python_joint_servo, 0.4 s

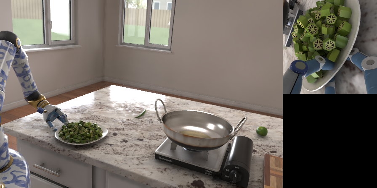R joints 12 42 -7 113 -50 75 -25, 299 -281 24, -66 -62 -43, 32 29 -90, 19, tips 0 0 140, 23 13 150, -23 13 151. Torso joints 543. Camera -829 -222 535, 90 -33 -28, -32 -94 7
arm.servo_j([0.202, 0.736, -0.121, 1.966, -0.875, 1.316, -0.431])
arm.gripper.move(0.019)
arm.move_thumb(0.000, 0.000, 0.140)
arm.move_index(0.023, 0.013, 0.150)
arm.move_middle(-0.023, 0.013, 0.151)
torso.move(0.543)

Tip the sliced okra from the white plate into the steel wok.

arm.servo_j([0.149, 0.807, -0.154, 1.929, -0.900, 1.434, -0.402])
arm.gripper.move(0.034)
arm.move_thumb(0.000, 0.024, 0.113)
arm.move_index(0.024, 0.008, 0.150)
arm.move_middle(-0.024, 0.007, 0.151)
